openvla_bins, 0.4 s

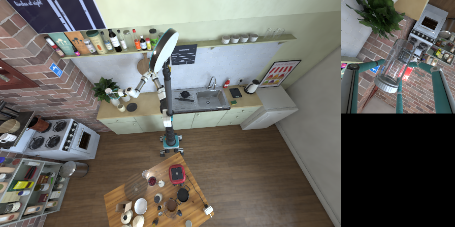R -704 -223 1315, -95 5 30, -11 86 -49, 67, tips 0 -50 200, 30 22 201, -26 20 200. Base. Camera 1698, -4 -50 -87

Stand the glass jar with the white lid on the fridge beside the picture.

128 128 128 128 128 128 76 128 128 128 128 128 128 128 128 128 75 118 128
